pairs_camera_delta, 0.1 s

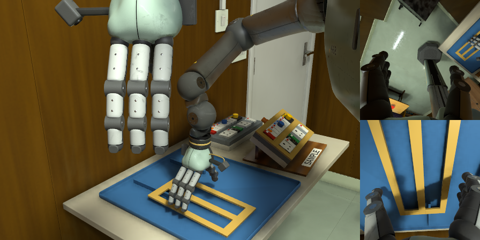R 49 203 1027, -3 93 37, -62 28 -73, 126, tips 0 -90 136, 23 88 137, 0 88 138, -23 88 138. L -33 -9 426, 2 94 35, 12 -35 93, 126, tips 0 76 145, 23 -74 147, 0 -74 147, -23 -74 147. Base. Camera 598, -2 -94 -35

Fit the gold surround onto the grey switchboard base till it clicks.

R: position x=+1 y=+15 z=+5 rotation rx=-0.3 ry=+0.5 rz=-0.2 thumb thumb_x=+0 thumb_y=-1 thumb_z=-1 index index_x=+0 index_y=+0 index_z=+0 middle middle_x=+0 middle_y=+0 middle_z=-1 ring ring_x=+0 ring_y=+0 ring_z=+0 | L: position x=+0 y=+0 z=+0 | base forward=+0 left=+0 turn_left=+0.0
